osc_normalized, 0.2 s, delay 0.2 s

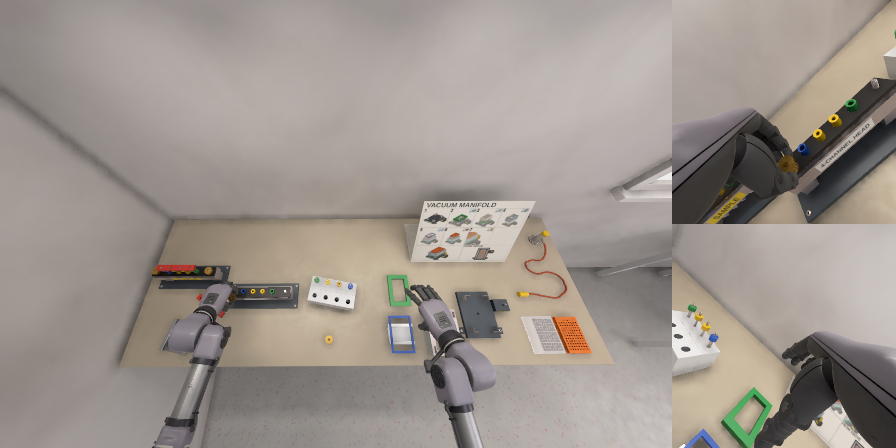R 324 -255 208, 33 9 -94, 91 25 34, 96, tips 15 -12 123, 26 105 124, 5 106 125, -16 106 122, -40 102 103. L 373 374 129, 14 7 -99, -98 11 -14, 19, tips 15 -27 124, 22 -61 126, 5 -62 125, -12 -43 56, -28 -40 51. Base. Head 0 62. Camera 224 0 968, 47 0 -88, 0 -100 0

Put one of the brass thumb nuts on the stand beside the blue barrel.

[0.000, 0.000, 0.000, 0.000, 0.000, 0.000, -1.00, 0.000, 0.000, 0.000, 0.000, 0.000, 0.000, 0.000, 0.000, 0.000, 0.000, 0.000, 0.000, 0.000, 0.000, 0.000, 0.038, 0.034, -0.009, -0.031, 0.064, 0.028, 0.90, 0.000, 0.000, 0.000, 0.000, 0.000, 0.000, 0.000, 0.000, 0.000, 0.000, 0.000, 0.000, 0.000, 0.000, 0.000, 0.000, 0.000, 0.000, 0.000, 0.000]
